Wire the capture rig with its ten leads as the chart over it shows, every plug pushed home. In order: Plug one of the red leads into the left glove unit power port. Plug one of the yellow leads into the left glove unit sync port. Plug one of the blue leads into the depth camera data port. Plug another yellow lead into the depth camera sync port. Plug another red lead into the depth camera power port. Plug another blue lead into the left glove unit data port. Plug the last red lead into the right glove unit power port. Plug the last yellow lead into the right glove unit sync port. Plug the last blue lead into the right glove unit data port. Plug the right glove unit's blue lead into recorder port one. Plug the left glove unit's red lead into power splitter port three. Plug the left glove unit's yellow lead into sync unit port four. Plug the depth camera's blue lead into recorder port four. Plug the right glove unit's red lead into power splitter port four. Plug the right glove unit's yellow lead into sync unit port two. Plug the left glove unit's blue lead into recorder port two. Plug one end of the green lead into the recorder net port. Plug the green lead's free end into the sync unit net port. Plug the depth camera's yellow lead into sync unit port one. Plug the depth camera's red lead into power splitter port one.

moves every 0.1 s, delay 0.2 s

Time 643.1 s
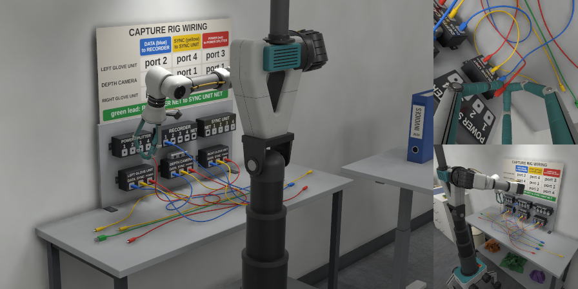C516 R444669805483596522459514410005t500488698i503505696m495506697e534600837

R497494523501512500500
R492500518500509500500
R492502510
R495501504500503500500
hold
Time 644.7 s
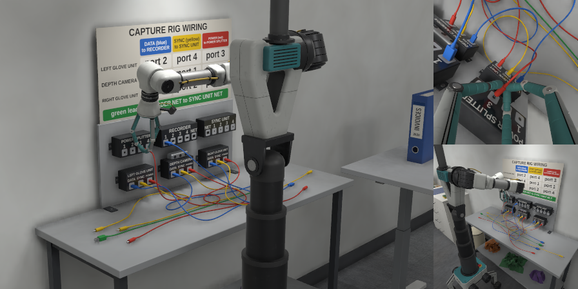C516 R441667816490597524444514418005t500488698i503505696m495506697e532598836

R499499500505500505500t500525490i477483487m525482486
R500500499507500507500t500528488i473481484m528480483
R501500499507500508500t500529487i471480482m529479482
R500499499506500506500
hold
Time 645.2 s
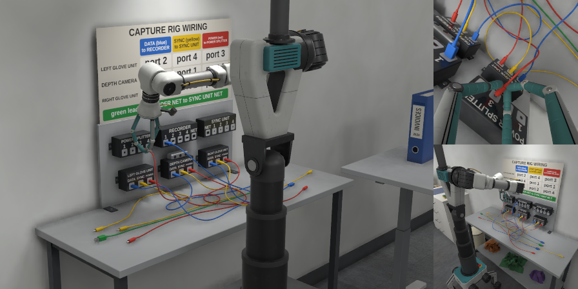C516 R440667817485595529444516419004t500488698i503505696m496506696e534599837

hold
hold
hold
R497498502
R495497504
R493497506
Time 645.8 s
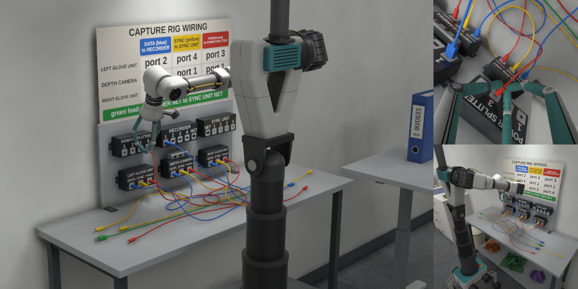C516 R440667817481593532443517419004t500488697i503505695m496506696e534600837

R491496507i471481483m529478482
R490496508
R490496509
R490496508t500529487i470480483m528479482
R494497505
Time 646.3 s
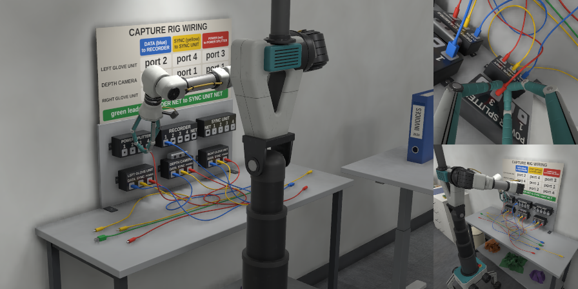C516 R440667818482593532443517419004t500488697i505505696m497506696e534599836

R497498502
R499499499
R500499498
hold
hold
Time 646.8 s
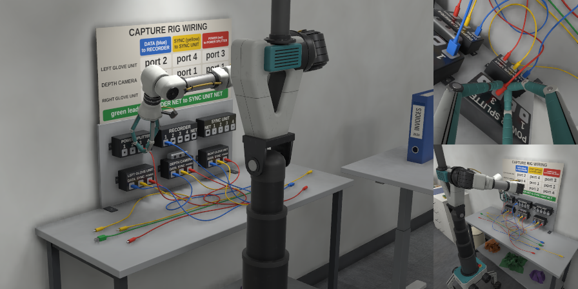C516 R439667818482593532443517420004t500489697i504506696m497507696e533600836

hold
Rt500515495i485490493m515489492
R500498498t500501500i500500501m501500500
R501498498t500499500i501500500m499500500
R501499497t500499500i501500500m499500500
R502498497t500499499i502500499m499500499
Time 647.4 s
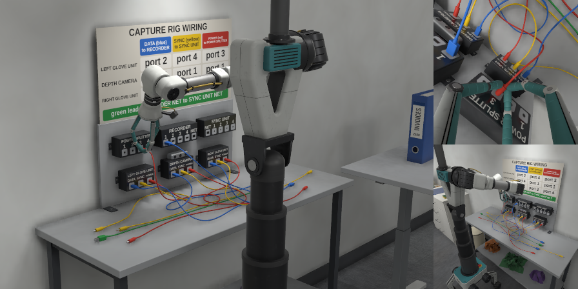C516 R439667818481593532443517420006t500488698i504506696m495507697e534600836

R503496496t500498500i502501500m499501500
R504492495t500497500i504501500m498501500
R505489494t500498500i503501500
R504491495t500501500i501500500
Rt500499501i505502502m494501501
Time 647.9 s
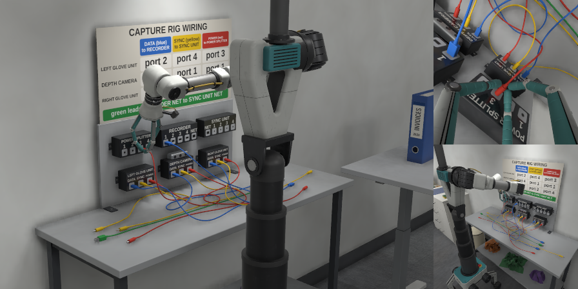C516 R440666817481593533443517420014t500483698i508508696m493509697e534599837

R501498498t500497501i506502502m492501501
Rt500496501i507502502m493501502
Rm496501502
Ri503500501m498501501
Rm499500500
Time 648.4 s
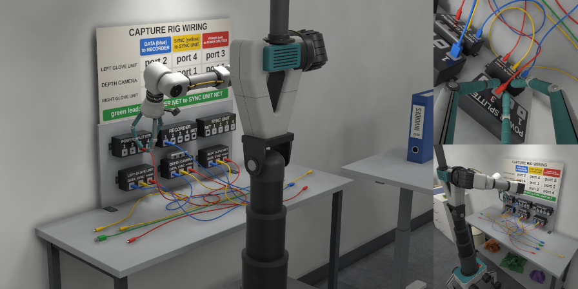C516 R441664817481593533443517420025t500480699i516510698m484510699e535599837

R501497497t500501501i499499501m501499500
R505490490500496500500t500503500i495497499m505496499e504493504
R509484481500493499500t500514495i482490493m518489493
R505486471500489499500t500501500i501500500m499500500
R497494465500486498500t500496502
R489502466499482498500
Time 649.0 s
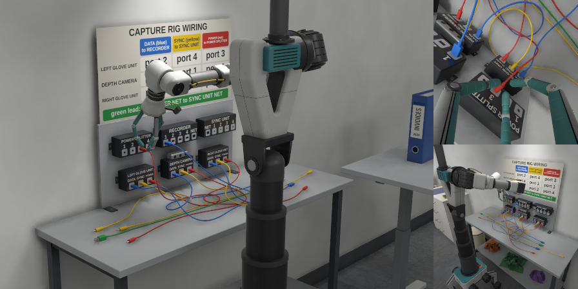C516 R443661813480593531447517417004t500489696i506504695m494503696e535597838

R485507469499479498500i503502501
R482511469499477498500t500499500
R478515465500477498500
R474518461500476498500
R472520459500476498500
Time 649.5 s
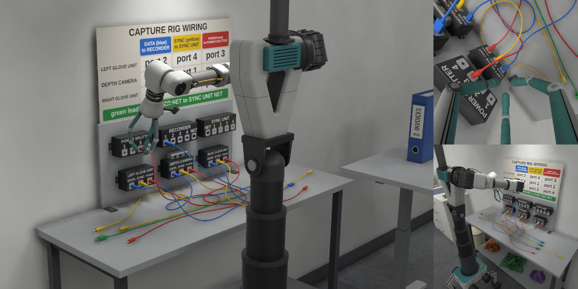C516 R437663799474594524474517405024t500482700i516509699m484509699e528597834

R471520459499476498500
R471520459499476499500
R471520460499476499500
R472520460500476499500e475502480
R473519462500476498500
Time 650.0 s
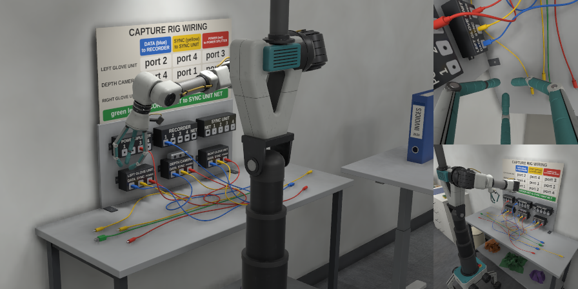C516 R425672781471595514509517402024t500481700i516509699m484509699e517600826

R474519465500476498500
R477519469499476499500
R480520472499477499500
R479528470499478499500
R477537467500480499500
